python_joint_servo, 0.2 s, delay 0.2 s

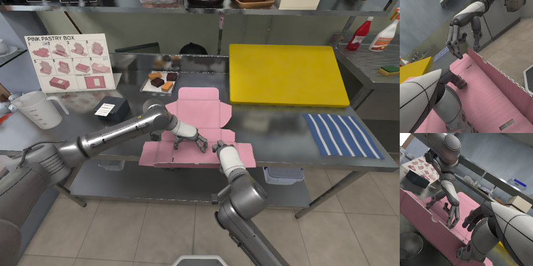R joints -6 13 -43 126 -34 -52 39, 494 -69 918, 55 12 -83, 81 18 56, 47, tips 13 15 135, 25 79 135, 7 79 135, -10 44 71. L joints 46 38 -55 103 77 -61 -32, 573 47 866, 1 -2 -100, 2 100 -2, 104, tips 9 8 133, 26 -112 135, 6 -113 135, -11 -43 71. Torso joints 780. Base. Head 0 49. Camera 127 2 1477, 66 0 -75, 0 -100 0
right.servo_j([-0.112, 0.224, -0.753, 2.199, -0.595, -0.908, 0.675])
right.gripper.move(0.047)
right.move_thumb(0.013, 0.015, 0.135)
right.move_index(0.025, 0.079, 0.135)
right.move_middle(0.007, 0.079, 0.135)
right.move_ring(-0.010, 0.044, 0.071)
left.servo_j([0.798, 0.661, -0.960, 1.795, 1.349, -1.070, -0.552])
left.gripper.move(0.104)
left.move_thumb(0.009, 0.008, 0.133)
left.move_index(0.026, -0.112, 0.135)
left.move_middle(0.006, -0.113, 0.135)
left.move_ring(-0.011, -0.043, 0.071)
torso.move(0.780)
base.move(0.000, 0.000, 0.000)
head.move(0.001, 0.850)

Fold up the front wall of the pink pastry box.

right.servo_j([0.032, 0.220, -0.699, 2.116, -0.432, -1.009, 0.636])
right.gripper.move(0.028)
right.move_thumb(0.015, 0.031, 0.133)
right.move_index(0.025, 0.078, 0.136)
right.move_middle(0.007, 0.078, 0.135)
left.servo_j([0.810, 0.642, -0.992, 1.769, 1.321, -1.093, -0.530])
left.gripper.move(0.103)
left.move_thumb(0.010, 0.006, 0.134)
left.move_middle(0.005, -0.114, 0.137)
left.move_ring(-0.011, -0.044, 0.071)
torso.move(0.779)
base.move(0.000, 0.000, 0.001)
head.move(0.004, 0.850)
